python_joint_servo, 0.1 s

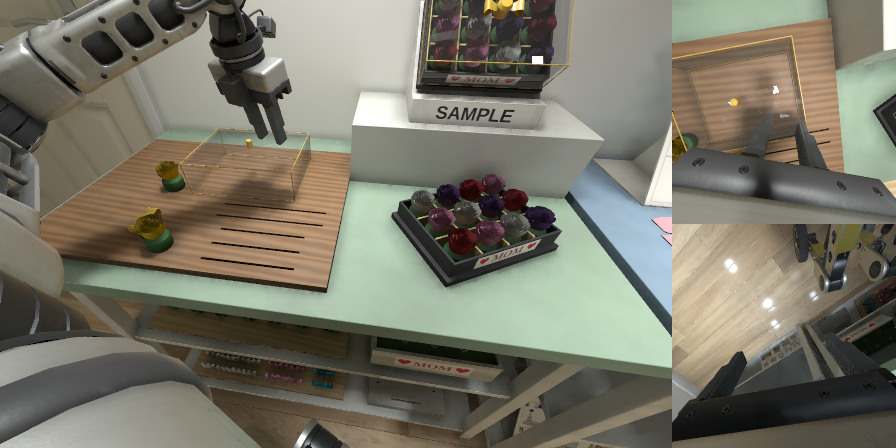R joints 135 105 -106 141 -74 115 -139, 220 -360 93, 0 0 -100, 0 100 0, 110. L joints 98 74 -76 101 -90 99 28, 442 390 135, 23 0 -97, 1 -100 0, 33. Torso joints 223. Base. Head 32 42. Camera 110 44 343, 62 39 -68, 53 -85 0
right.servo_j([2.350, 1.827, -1.848, 2.454, -1.298, 2.014, -2.425])
right.gripper.move(0.110)
left.servo_j([1.709, 1.291, -1.330, 1.771, -1.566, 1.722, 0.492])
left.gripper.move(0.033)
torso.move(0.223)
base.move(0.000, 0.000, 0.000)
head.move(0.561, 0.741)

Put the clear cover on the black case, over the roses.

right.servo_j([2.352, 1.824, -1.846, 2.453, -1.294, 2.016, -2.423])
left.servo_j([1.762, 1.312, -1.390, 1.628, -1.570, 1.730, 0.321])
